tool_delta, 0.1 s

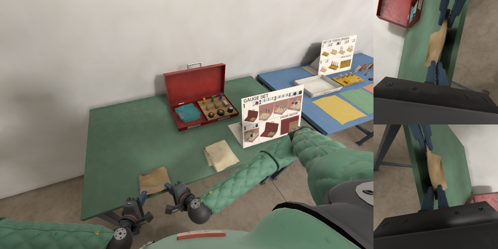R -87 743 259, -65 50 58, -18 -84 52, 10. L -191 742 224, 15 49 86, 18 84 -51, 4. Base. Head -14 49. Camera 796, 0 75 66, 100 0 0

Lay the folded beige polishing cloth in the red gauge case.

R496529495515500508496 L507471499485500492498 B500500500
